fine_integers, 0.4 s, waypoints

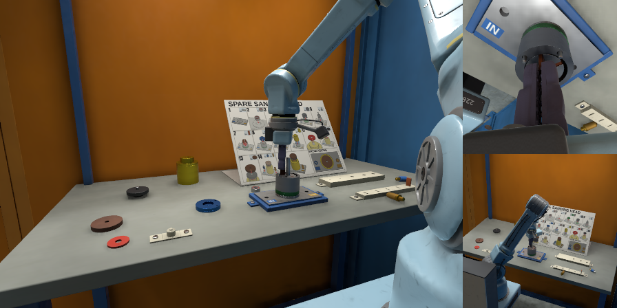R 479 -40 94, 0 1 -100, 82 -57 -1, 2. Camera -29 265 229, 93 -31 -18, -32 -95 -1
47887,-4034,9380,-27737,-14483,-107,201

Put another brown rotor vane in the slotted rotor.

47902,-4035,8773,-27676,-14450,40,1723
